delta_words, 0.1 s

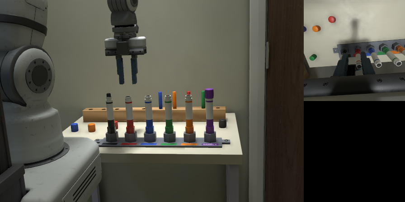R -79 178 1059, 0 100 0, 99 0 -17, 27. Base. Camera 353, -1 23 97, 100 5 0

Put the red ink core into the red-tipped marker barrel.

R right 48 down 2 away 37 tipaway 0 B500500500
